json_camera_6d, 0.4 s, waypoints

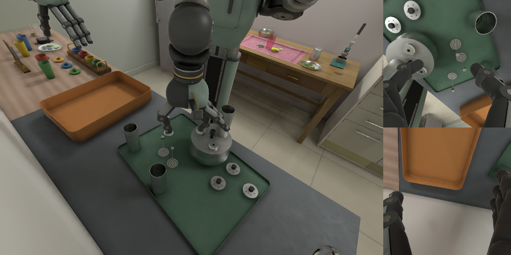R -401 -289 558, -7 70 71, 93 31 -21, 126, tips 0 -75 145, 23 74 147, 0 74 147, -23 74 147. L -16 0 463, -6 70 72, -99 7 -15, 68, tips 0 44 145, 23 -102 129, 0 -42 147, -23 -100 131. Base. Camera 560, 7 -70 -71
{"right": {"position": [-0.401, -0.289, 0.558], "rotation": [0.364, -0.644, 0.673, 0.929, 0.307, -0.208], "gripper": 0.126, "thumb": [0.000, -0.075, 0.145], "index": [0.023, 0.074, 0.147], "middle": [0.000, 0.074, 0.147], "ring": [-0.023, 0.074, 0.147]}, "left": {"position": [-0.016, 0.000, 0.463], "rotation": [0.151, 0.715, -0.683, -0.987, 0.067, -0.148], "gripper": 0.068, "thumb": [0.000, 0.044, 0.145], "index": [0.023, -0.102, 0.129], "middle": [0.000, -0.042, 0.147], "ring": [-0.023, -0.100, 0.131]}, "base": [0.000, 0.000, 0.000]}

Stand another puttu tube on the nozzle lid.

{"right": {"position": [-0.401, -0.289, 0.558], "rotation": [0.364, -0.644, 0.673, 0.929, 0.306, -0.209], "gripper": 0.126, "thumb": [0.000, -0.075, 0.145], "index": [0.023, 0.074, 0.147], "middle": [0.000, 0.074, 0.147], "ring": [-0.023, 0.074, 0.147]}, "left": {"position": [-0.088, 0.084, 0.465], "rotation": [0.151, 0.714, -0.683, -0.986, 0.055, -0.159], "gripper": 0.069, "thumb": [0.000, 0.044, 0.145], "index": [0.023, -0.102, 0.130], "middle": [0.000, -0.042, 0.147], "ring": [-0.023, -0.103, 0.128]}, "base": [0.000, 0.000, 0.000]}
